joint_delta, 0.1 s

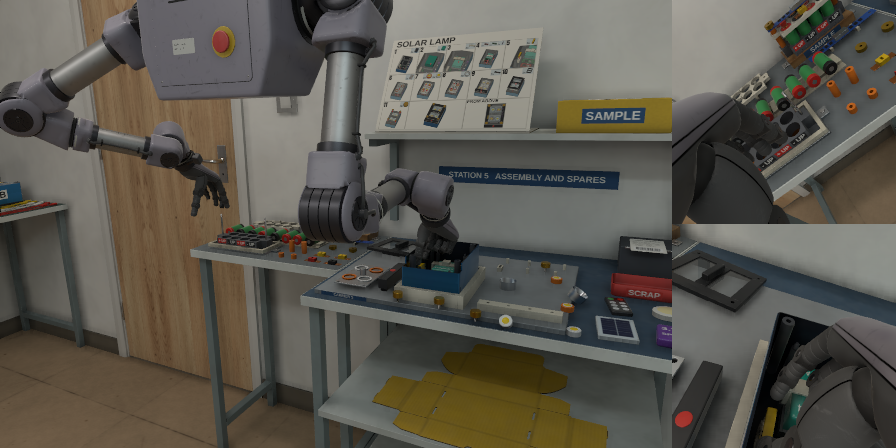R joints -23 2 118 12 -56 13, 355 -230 85, 3 32 -95, 99 -15 -2, 18, tips 16 24 124, 22 70 126, 5 44 67, -12 41 59, -27 39 54. L joints -53 51 136 0 -46 51, 275 360 178, 0 0 -100, -100 0 0, 96, tips 15 12 123, 26 -105 124, 5 -106 125, -16 -106 122, -40 -102 103. Torso joints 569. Base. Camera -743 -623 451, 84 48 -23, 49 -87 -3

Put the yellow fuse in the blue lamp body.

R500464498435502526493t499504500i499494500m500500507r500499507l501499506 L499502500499501503500t500500500 B500500500
